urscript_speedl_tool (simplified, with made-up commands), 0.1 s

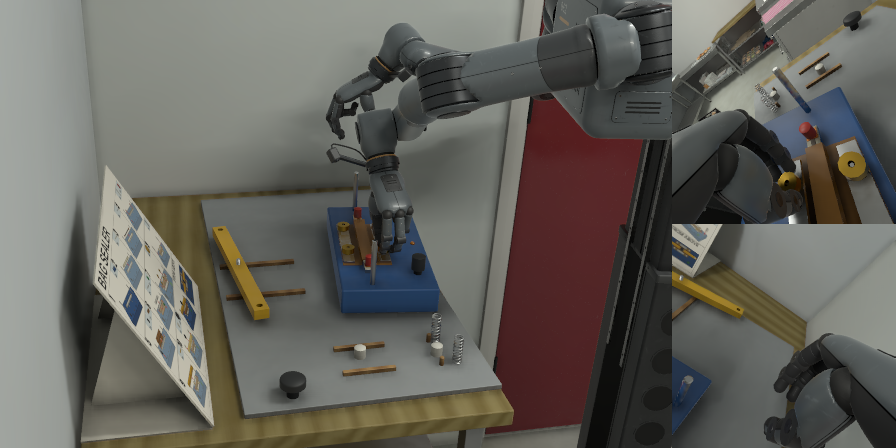R 54 631 1763, 0 100 1, -100 0 -3, 27, tips 17 25 123, 25 68 124, 6 69 124, -13 40 66. L 117 748 1463, -1 100 1, -38 -1 93, 18, tips 17 -28 123, 25 -62 125, 6 -63 124, -14 -43 57. Base. Camera 840, 1 44 90, 100 -3 0

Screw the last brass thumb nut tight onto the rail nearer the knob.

right: speedl(in_tool([0.000, 0.000, 0.000, 0.00, 0.00, 0.00]), a=5)
right: rq_move(183)
right: set_thumb([0.000, 0.000, 0.000])
right: set_index([0.000, 0.000, 0.000])
right: set_middle([0.000, 0.000, 0.000])
right: set_ring([0.000, 0.000, 0.000])
left: speedl(in_tool([0.007, 0.003, 0.001, 0.00, -0.01, -1.92]), a=5)
left: rq_move(202)
left: set_thumb([0.000, 0.000, 0.000])
left: set_index([0.000, 0.000, 0.000])
left: set_middle([0.000, -0.017, 0.002])
left: set_ring([0.000, 0.000, 0.000])
set_base([0.000, 0.000, 0.00])
